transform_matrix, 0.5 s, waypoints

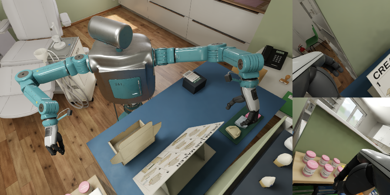R 562 -301 141, 34 16 -93, 94 -6 34, 0, tips 14 39 125, 18 50 125, 6 43 73. L 530 499 282, -1 -27 -96, -89 -44 13, 70, tips 15 -4 124, 21 -89 125, 4 -89 125. Base. Camera 893 126 898, -63 0 -77, 7 100 -6
right matrix: -0.003 0.939 0.343 0.562 0.985 -0.056 0.162 -0.301 0.171 0.339 -0.925 0.141; gripper: 0.000; thumb: 0.014 0.039 0.125; index: 0.018 0.050 0.125; middle: 0.006 0.043 0.073
left matrix: 0.463 -0.886 -0.007 0.530 -0.853 -0.443 -0.275 0.499 0.240 0.134 -0.961 0.282; gripper: 0.070; thumb: 0.015 -0.004 0.124; index: 0.021 -0.089 0.125; middle: 0.004 -0.089 0.125
base: 0.000 0.000 0.000

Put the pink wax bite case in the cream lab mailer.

right matrix: -0.002 0.939 0.343 0.562 0.985 -0.056 0.161 -0.301 0.171 0.339 -0.925 0.141; thumb: 0.015 0.043 0.124; index: 0.017 0.052 0.125
left matrix: 0.324 -0.946 0.002 0.547 -0.946 -0.324 0.001 0.595 0.000 -0.002 -1.000 0.133; index: 0.021 -0.090 0.125; middle: 0.004 -0.088 0.125
base: 0.000 0.001 0.001
